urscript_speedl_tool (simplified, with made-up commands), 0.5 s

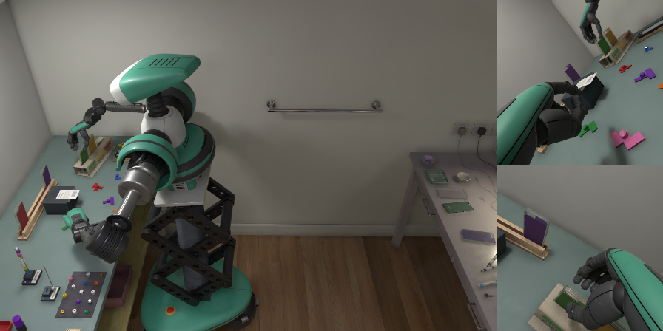R -765 1187 1652, -3 98 -20, -100 -3 0, 28, tips 15 25 124, 21 68 125, 4 68 125, -13 69 122, -27 71 109. L -652 1248 1235, -26 87 42, 46 50 -73, 0, tips 33 -78 94, 29 -110 121, 5 -40 64, -10 -37 58, -22 -37 54. Base. Camera 1322, 0 61 79, 100 0 0

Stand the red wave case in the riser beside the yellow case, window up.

right: speedl(in_tool([0.157, 0.033, -0.055, 0.01, 0.06, -0.07]), a=5)
right: rq_move(182)
right: set_thumb([0.000, 0.000, 0.000])
right: set_index([0.000, 0.000, 0.000])
right: set_middle([0.000, 0.000, 0.000])
right: set_ring([0.000, 0.000, 0.000])
right: set_little([0.000, 0.000, 0.000])
left: speedl(in_tool([0.000, 0.000, 0.000, 0.00, 0.00, 0.00]), a=5)
left: rq_move(255)
left: set_thumb([0.000, 0.000, 0.000])
left: set_index([0.000, 0.000, 0.000])
left: set_middle([0.000, 0.000, 0.000])
left: set_ring([0.000, 0.000, 0.000])
left: set_little([0.000, 0.000, 0.000])
set_base([0.000, 0.000, 0.000])
